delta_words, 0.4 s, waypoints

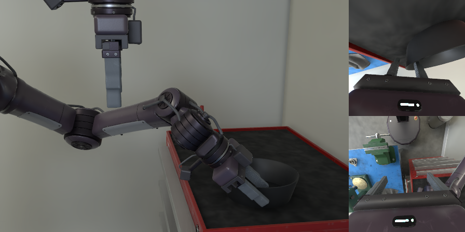R -97 116 611, 0 100 0, -13 0 99, 110. L 186 362 753, 73 68 4, 20 -26 95, 40. Camera 404, 0 25 97, 100 0 0

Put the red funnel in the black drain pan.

R right 0 tipaway 0 L left 7 up 67 near 1 tipaway 0
